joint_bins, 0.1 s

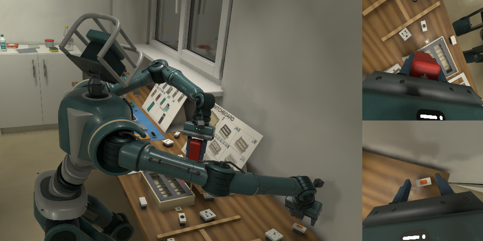R joints 86 46 -101 41 -60 53 -42, 667 -438 70, 47 24 -85, 46 -89 0, 62. L joints 115 -6 -102 79 -50 73 125, 356 -155 217, -17 -18 -97, -73 68 0, 42. Torso joints 271. Base. Camera -194 -1115 814, 41 83 -38, 91 -41 9

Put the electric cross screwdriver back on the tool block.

128 128 128 127 128 128 128 145 131 139 127 141 128 125 134 58 128 128 128 128
